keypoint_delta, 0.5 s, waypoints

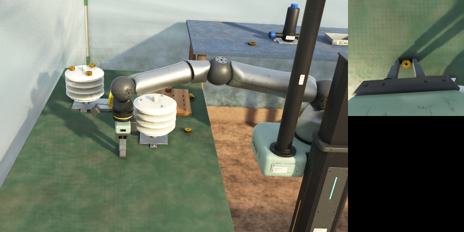R -126 759 1163, -1 100 0, -13 0 99, 35. Base. Camera 774, 3 47 88, 100 -6 0

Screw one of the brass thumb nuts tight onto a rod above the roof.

R499500501497499533506500464 B500500500
